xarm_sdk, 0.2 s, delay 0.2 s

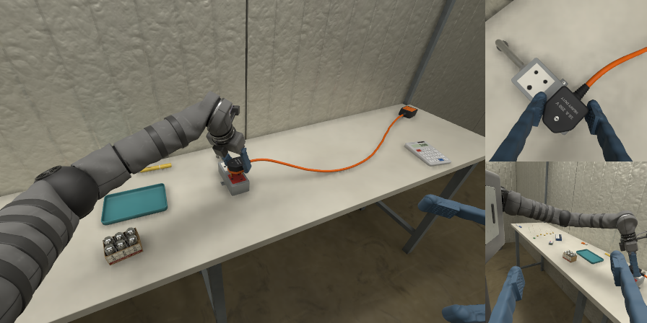R 308 -228 308, 14 99 -8, 96 -11 27, 124. L 721 91 104, 39 -17 -91, -41 -91 -1, 57. Camera 106 9 590, 79 8 -61, 10 -99 0
right.set_servo_cartesian([307.5, -227.8, 308.4, 107.3, -73.4, 155.2])
right.set_gripper_position(850)
left.set_servo_cartesian([721.5, 90.9, 103.6, -179.7, -24.9, -24.6])
left.set_gripper_position(393)

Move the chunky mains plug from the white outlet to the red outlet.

left.set_servo_cartesian([719.3, 90.5, 85.0, -179.9, -24.8, -24.6])
left.set_gripper_position(326)
